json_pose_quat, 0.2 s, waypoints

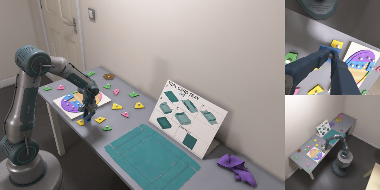R 462 -48 825, 9 29 -95, 33 90 30, 10. Base. Camera -430 -756 1768, 76 29 -57, 39 -92 5
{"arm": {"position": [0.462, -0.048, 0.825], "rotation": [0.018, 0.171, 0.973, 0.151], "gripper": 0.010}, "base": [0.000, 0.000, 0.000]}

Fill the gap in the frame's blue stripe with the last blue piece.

{"arm": {"position": [0.528, 0.037, 0.825], "rotation": [0.068, 0.439, 0.885, 0.138], "gripper": 0.001}, "base": [0.000, 0.001, 0.000]}
